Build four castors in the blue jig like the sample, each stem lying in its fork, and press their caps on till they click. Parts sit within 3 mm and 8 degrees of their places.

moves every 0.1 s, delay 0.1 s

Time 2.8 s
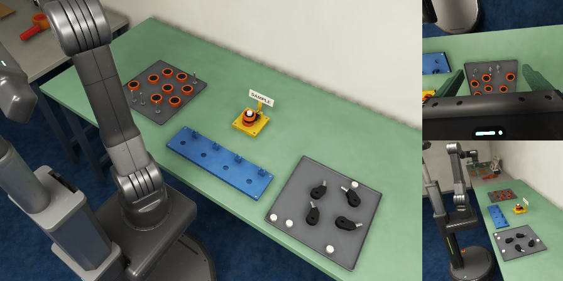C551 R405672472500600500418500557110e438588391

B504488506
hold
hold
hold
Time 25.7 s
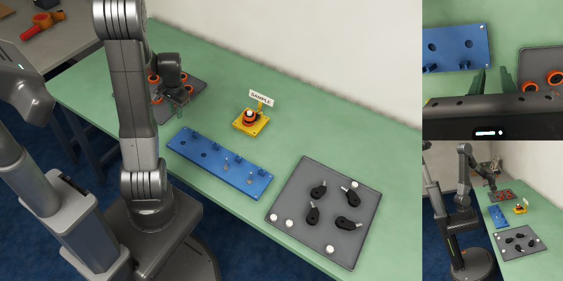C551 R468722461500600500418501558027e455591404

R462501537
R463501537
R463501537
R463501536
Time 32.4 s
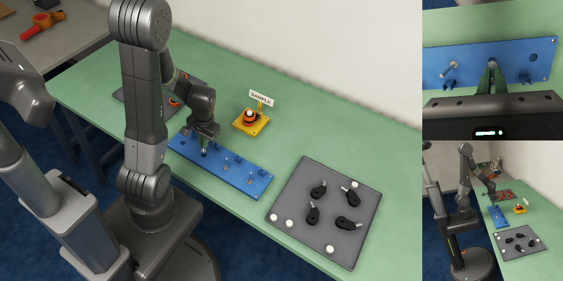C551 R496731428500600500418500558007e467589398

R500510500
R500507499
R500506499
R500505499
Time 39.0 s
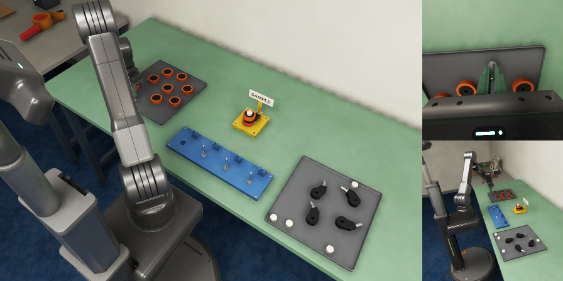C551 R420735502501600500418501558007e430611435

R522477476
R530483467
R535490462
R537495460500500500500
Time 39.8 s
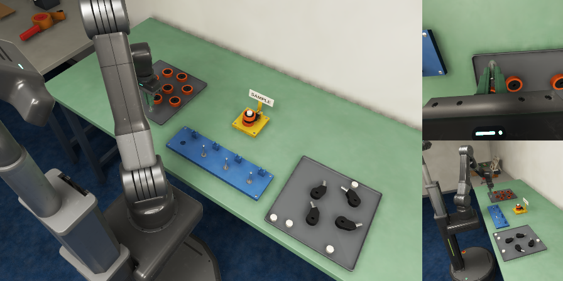C551 R444726476500600500418500558007e444596416

R537497460
R537497460
R537499460
R535500462
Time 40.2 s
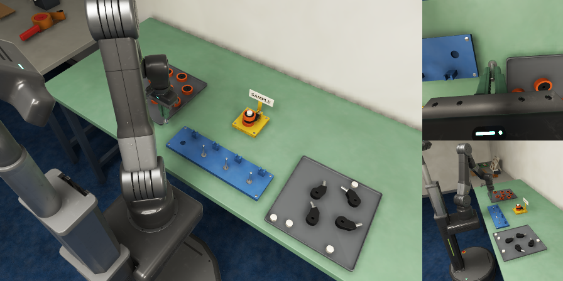C551 R463725456500600500418500558007e454590403

R532502466
R523505476
R514506485
R506504493
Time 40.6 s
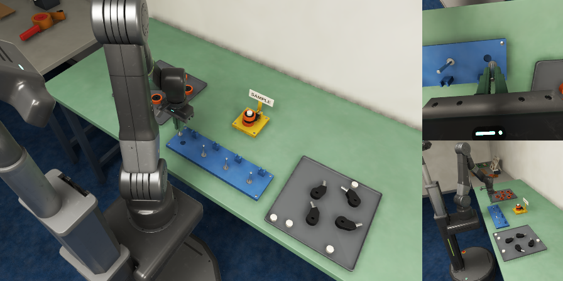C551 R475726444500600500418500558007e457589399

hold
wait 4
R500500500
hold
R500500500
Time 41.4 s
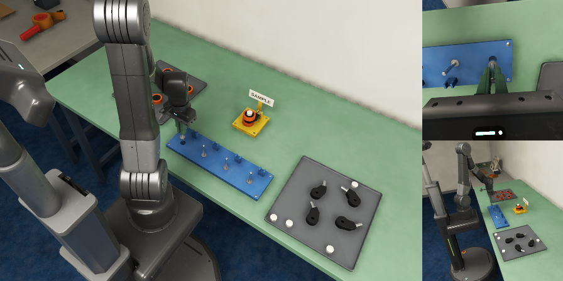C551 R476728442500600500418500558007e458589399

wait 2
R500506500
R500512500
R500514500
R501513499
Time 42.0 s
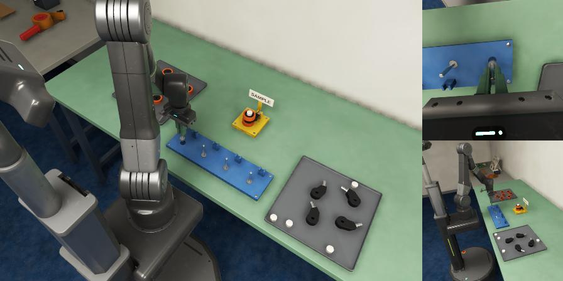C551 R476730443500600500418500558007e458590403

R501510499
R500507499
R500505500
R500505500
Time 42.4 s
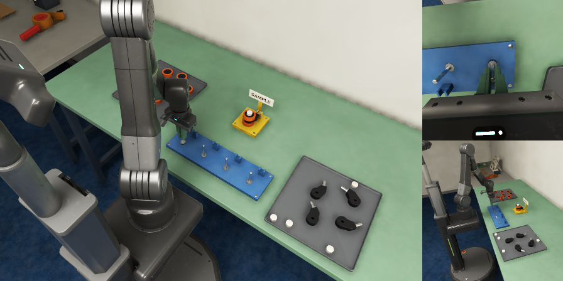C551 R476736443500600500418500558007e458593410

R500503500
R500501499
hold
hold
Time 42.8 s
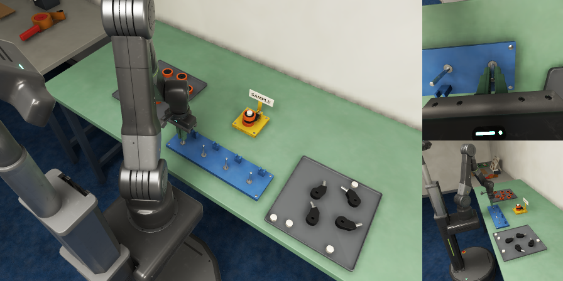C551 R476737443500600500418500558007e458593411

R500500499500500500517
hold
hold
hold
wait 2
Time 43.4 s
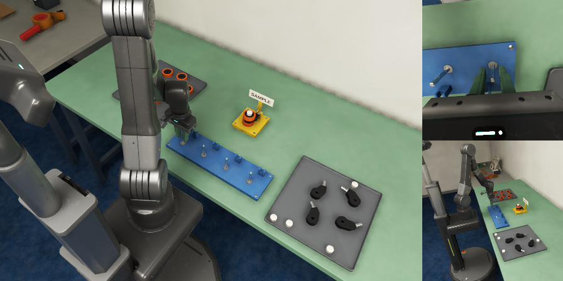C551 R476737443500600500418500558024e458593411

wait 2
R500492499
R500483501500499500500
R499474506500496500500
R497472514500491500540
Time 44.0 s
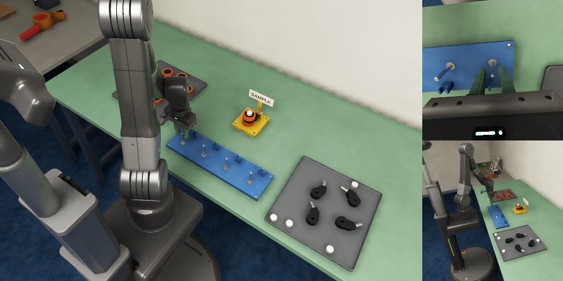C551 R476732443500600500417500556024e458591406

R494482529500484500540
R491495543500478500540
R490504549500476500540
R490507549500475500521
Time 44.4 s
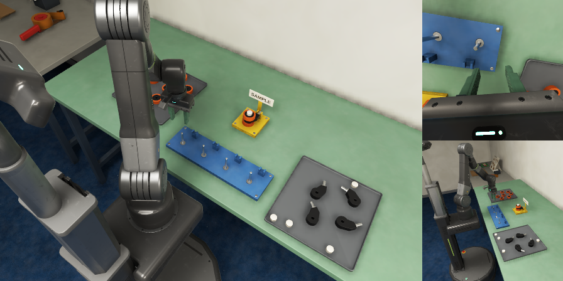C551 R472726461500600500404500528065e456592409

R491507548500475500500
R491507548500475500500
R490508548501475501500
R490509547501476501500
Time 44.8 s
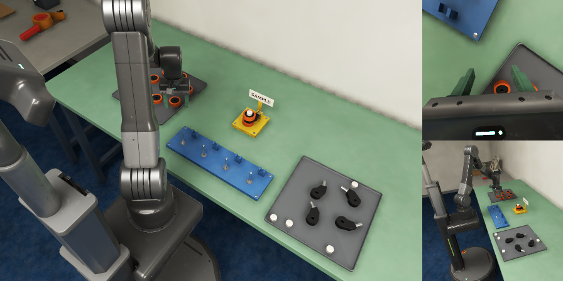C551 R468730483500600500401500489068e454600425

R492509543500478500500
R493509538500480500500
R495509526501486500500
R497509515501492500500
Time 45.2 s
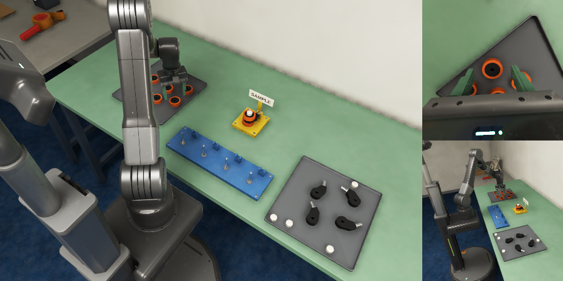C551 R464734499500600499408500461068e452608437

R498505506501496500500
hold
hold
hold
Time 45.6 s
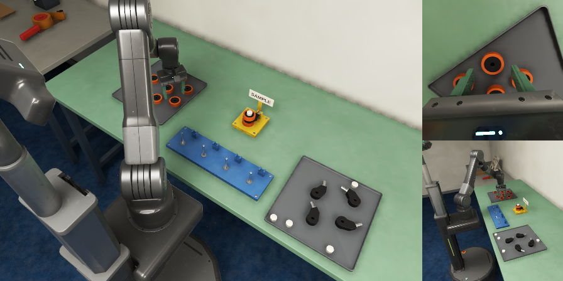C551 R464736501500600500409500458068e452610438

hold
hold
R501498498
R501498497
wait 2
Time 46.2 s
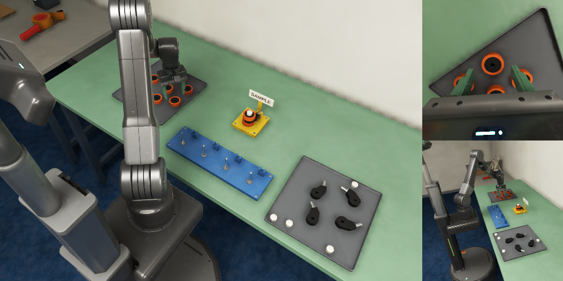C551 R464736501500600500409500458068e452610438

hold
R500506499
R500513499
R500518499
R500519499
